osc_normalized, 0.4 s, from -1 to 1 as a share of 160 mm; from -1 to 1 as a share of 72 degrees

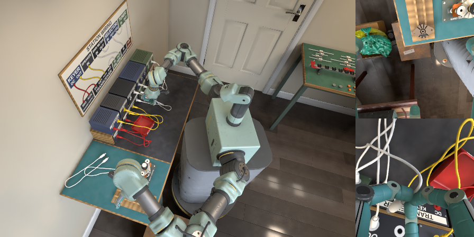R 421 -338 124, 19 -7 -98, 47 88 3, 0, tips 0 -10 132, -2 1 132, -12 1 131. L 458 280 310, 0 0 -100, 0 -100 0, 142, tips 0 82 147, 71 -41 147, -71 -41 147. Base. Camera 352 508 1190, -8 -55 -83, -100 6 5

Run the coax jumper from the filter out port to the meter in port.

[0.307, 0.005, -0.093, -0.021, -0.003, 0.092, 1.00, 0.000, -0.029, 0.027, 0.037, 0.021, 0.045, -0.037, 0.020, 0.039, -0.001, 0.005, -0.001, 0.000, 0.000, 0.000, -1.00, 0.000, 0.000, 0.000, 0.000, 0.000, 0.000, 0.000, 0.000, 0.000, 0.000, -0.002, 0.000]
